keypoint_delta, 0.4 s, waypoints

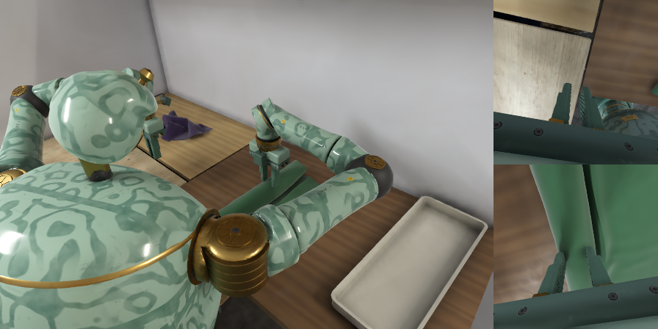R 34 570 700, 0 100 1, 70 1 -72, 31. L -302 490 751, 0 100 0, 69 0 -72, 14. Base. Camera 631, -3 59 81, 100 6 0

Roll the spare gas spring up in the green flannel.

R545498454504501494498500501 L502500498498500503498499503 B500500500
